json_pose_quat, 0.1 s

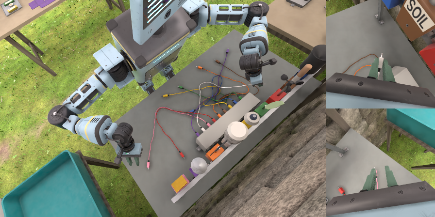R 443 -468 138, 38 -31 -87, -63 -78 0, 26. L 545 313 133, 35 37 -86, 72 -69 -1, 13. Base. Camera 681 -303 972, -40 14 -90, 61 78 -16
{"right": {"position": [0.443, -0.468, 0.138], "rotation": [0.087, 0.912, -0.321, 0.241], "gripper": 0.026}, "left": {"position": [0.545, 0.313, 0.133], "rotation": [0.106, -0.888, -0.377, -0.241], "gripper": 0.013}, "base": [0.000, 0.000, 0.000]}

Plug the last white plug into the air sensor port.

{"right": {"position": [0.442, -0.468, 0.138], "rotation": [0.087, 0.912, -0.321, 0.240]}, "left": {"position": [0.545, 0.250, 0.143], "rotation": [0.087, -0.913, -0.315, -0.243], "gripper": 0.000}}
